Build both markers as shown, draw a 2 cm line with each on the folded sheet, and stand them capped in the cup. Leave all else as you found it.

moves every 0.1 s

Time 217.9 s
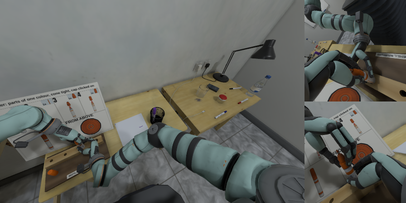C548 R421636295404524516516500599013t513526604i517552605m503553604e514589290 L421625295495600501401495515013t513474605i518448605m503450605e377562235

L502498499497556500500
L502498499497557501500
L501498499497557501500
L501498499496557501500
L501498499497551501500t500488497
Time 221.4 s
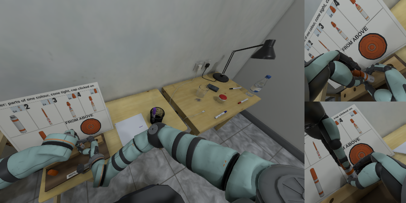C548 R421636295404524516516500599013t513526604i517552605m503553604e514589290 L421625295495600500566503425016t512477605i518449606m503449606e380580231

L501499500500504501500t501491498i499505498m500501499
L501499500500516501500t501488497i499507498
L501499499499530500500t501490497i500506498
L501499498497544500500t501490497i500506498m501503499
L501499499497553500500t501490497i500507497
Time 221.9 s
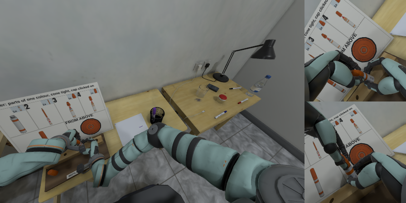C548 R420636295404524516516500599013t513526604i517552605m503553604e514589290 L421626295494600499528501404014t513475604i518449606m503449605e375572223

L501499499497557499500t501489497i499508497
L502499499497556499500e491463494
L501499499498551499500
L499498500498548499500
L499498501498549499500
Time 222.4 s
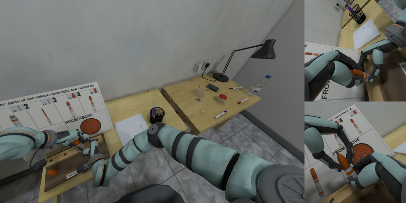C548 R421636295404524516516500599013t513526604i517552605m503553604e514588290 L421625295493600500434495425013t513475604i518449605m504449605e371555221

L501498501497552499500
Rt501518494m500493498 L502498500497554498500
L502498499497556498500
L502498500497557499500
L502498500497557500500e522506545
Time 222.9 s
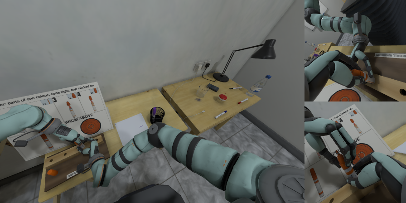C548 R421636295404524516516500599013t513526604i517552605m503553605e514588290 L421625295496600501402496519013t513475604i518449605m504450605e377562236

L502498499497556501500
L502498499497556501500
L502498500496557501500t499489497m500503498
L501498500497557501500e525494534
L501498500497549501500
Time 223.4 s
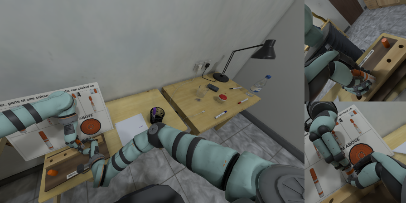C548 R421636295404524516516500599013t513526604i517552605m503553605e514589290 L421626295496600500461498592013t513475604i518449605m504450605e389561256

L502498500498539501500t499490497i500507498m500503499
L502498500499524501500t500495499i500503499m500501499
L501498499t500501500i499500500m501500500
L501498499500495501500i500499500m500499500
L502498499501485500500t500502500i500499500m500498500
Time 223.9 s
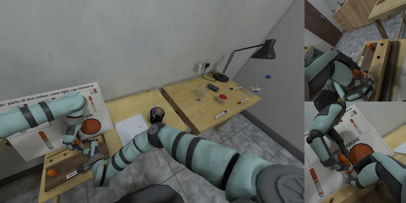C548 R421636295404524516516500599013t513526604i517552605m503553605e514589290 L421625295495600500504500600016t513476605i518448606m504448605e392560259

L502498499501472500500t500502500i500498500m500498500
L501498499502458500500t500504500i500496500m500496500
L501499499503451500500t500504500
L500499499503449500500t500502500i500496500m500496500
L501498499503449499500t500499500
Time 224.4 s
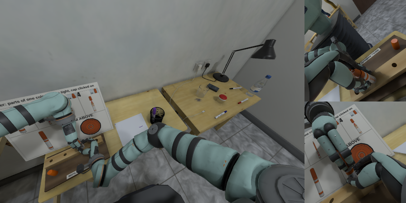C548 R421636295404524516516500599013t513526604i517552605m503553605e514588290 L421626295495600500433496574025t513480604i518443606m504444605e384561250

L501498500503449499500t500499500
L501498500503449500500
L501499499503449500500e482492464
L501499499504449499500
L501498499504450499500
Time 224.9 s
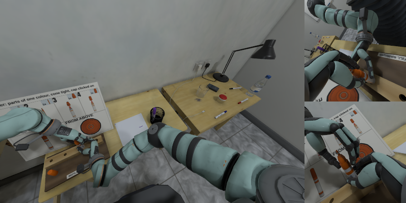C548 R421636295404524516516500599013t513526604i517552605m503553605e514589290 L421626295494600500401494485025t513480604i518442606m504442605e374558231

L500498499503451500500
L501498499503454500500
L502498499503456500500
L503498499503457500500e498512487
L503498499504456500500
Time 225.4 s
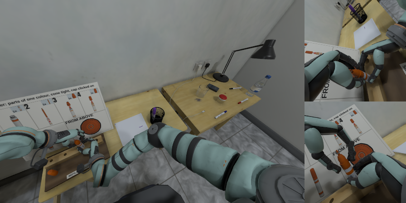C548 R421636295404524516516500599013t513526604i517552605m503553605e514589290 L421626295494600499449496414025t513480604i518442606m504442605e371555221

L501498500504452500500
L501498501504449500500
L501498501504449501500
L501498500504451502500t500496500i500505500m500503500
L501497500503458502500t500495500i500506500m500505500
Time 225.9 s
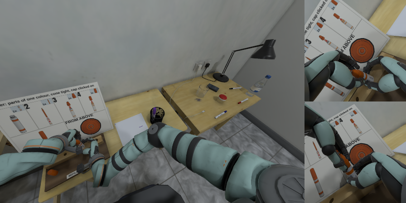C548 R421636295404524516516500599013t513526604i517552605m503553605e514588290 L421626295496600500540502408024t513479604i518442606m504443605e375571226

L501497500502468502500t500495500i500506500
L502498500501483502500t500498500i500507500m500505500
Lt500501500i500507500m500505500
L501498499500499501500i500501499m500505500
Lt501495499i500503499m500500499
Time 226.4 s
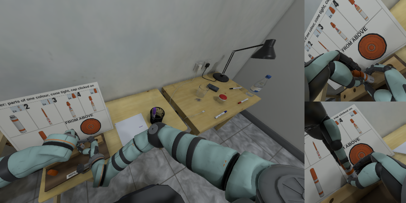C548 R421636295404524516516500599013t513526604i517552605m503553605e514588290 L421625296494600500565504424016t512478605i518450606m504449606e380577232

Lt501489498i499505498m500500499
L501499499500503500500t501489497i499506498
L501499499499515500500m500502499
L501498499498528500500t501491498i500507498m500503499e487480483
L502498499498540500500t501491498i500508498
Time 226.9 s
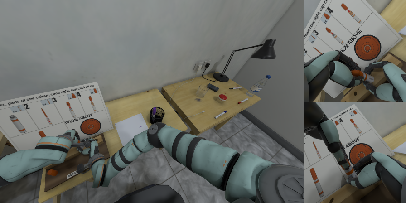C548 R420636295404524516516500599013t513526604i517552605m503553605e514589290 L421626296494600500547502412014t512475604i518449606m504448605e377573228

L502499499498548500500t501490498
R501499499 L502499499497551499500t501489497i499509497m500503499
L502499498497551499500t501488497m500504499
L501499498498549499500
L500498499498547499500
